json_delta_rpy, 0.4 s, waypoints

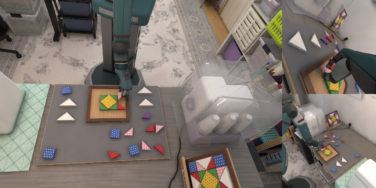R 478 177 55, 14 -17 -98, 78 63 0, 9, tips 15 29 124, 16 62 126, 6 44 70. Base. Camera 937 280 782, -56 -1 -83, -23 96 14

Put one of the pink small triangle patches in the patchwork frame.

{"arm": {"position": {"x": 2.0, "y": -0.2, "z": -8.2}, "rotation": {"roll": -1.2, "pitch": -0.9, "yaw": 1.6}, "grip": 0.00, "thumb": {"thumb_x": 0.3, "thumb_y": 4.4, "thumb_z": -1.1}, "index": {"index_x": 0.1, "index_y": -3.8, "index_z": -1.5}, "middle": {"middle_x": -0.1, "middle_y": -0.1, "middle_z": 0.5}}, "base": {"forward": 0.2, "left": 0.0, "turn_left": 0.0}}
